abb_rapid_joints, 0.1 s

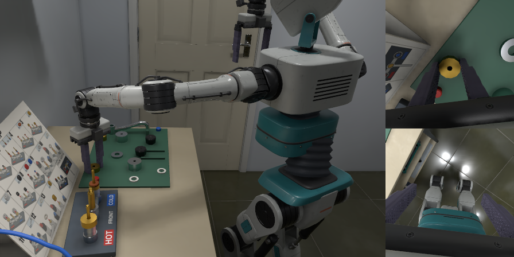R joints 133 6 -86 90 -47 98 -92, 302 40 362, 0 0 -100, 0 -100 0, 128. L joints 48 94 -66 73 98 -74 1, 313 675 23, 0 0 -100, 38 -93 0, 41. Torso joints 332. Base. Camera -692 910 685, 76 -48 -45, -51 -86 6
T_ROB_R: MoveAbsJ [132.5,6.3,-85.7,89.7,-47.3,97.5,-91.9], vmax, fine, tool0;
T_ROB_R: g_MoveTo 128.0;
T_ROB_L: MoveAbsJ [48.1,94.1,-66.4,73.4,98.0,-73.5,1.0], vmax, fine, tool0;
T_ROB_L: g_MoveTo 40.5;
Set_torso [331.6];
Set_base [0.0,0.0,0.0];

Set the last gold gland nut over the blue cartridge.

T_ROB_R: MoveAbsJ [132.6,6.4,-85.6,89.9,-47.3,97.5,-91.8], vmax, fine, tool0;
T_ROB_L: MoveAbsJ [48.7,94.9,-65.5,73.9,97.8,-75.0,1.0], vmax, fine, tool0;
T_ROB_L: g_MoveTo 34.5;
